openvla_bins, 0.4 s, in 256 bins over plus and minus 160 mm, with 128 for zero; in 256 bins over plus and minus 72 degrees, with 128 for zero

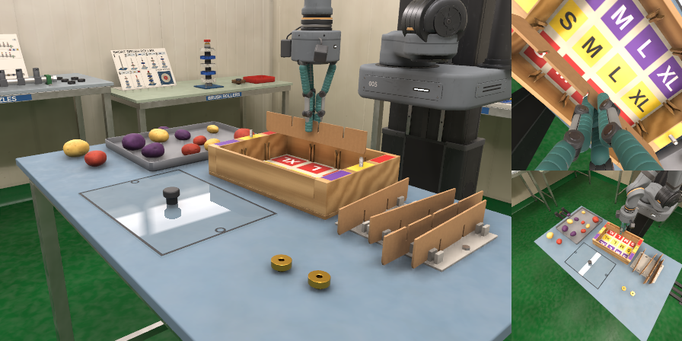R 123 -98 973, 0 95 31, -74 21 -64, 7. Base. Camera 336, 0 -95 -32

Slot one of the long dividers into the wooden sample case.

129 152 136 128 127 128 0 128 128 128
